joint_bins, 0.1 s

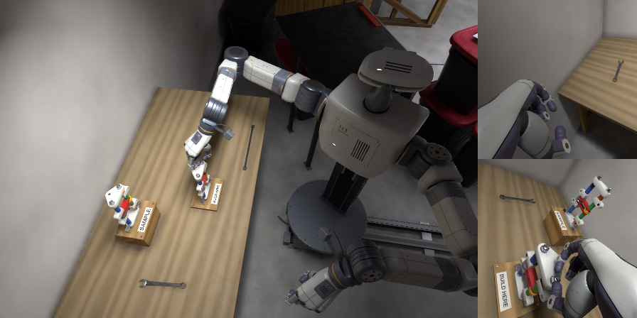R joints 109 86 -99 120 71 -69 48, 498 -394 196, 3 5 -100, 99 -16 2, 6, tips 15 31 106, 22 61 109, 7 44 75, -10 40 67, -22 40 60. L joints 94 45 -75 96 77 -68 57, 632 138 278, 2 -36 -93, -100 4 -4, 14, tips 17 -26 107, 17 -68 108, 6 -43 74, -10 -40 66, -22 -39 60. Torso joints 608. Base. Camera 840 169 1157, -39 -40 -83, -68 73 -4

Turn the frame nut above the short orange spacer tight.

128 128 128 128 128 128 128 7 127 129 128 128 127 128 128 128 128 128 128 128 128 128 128 128 128 128 128 128 128 128 37 128 128 128 128 128 128 128 128 128 128 128 128 128 128 128 128 128 128 128
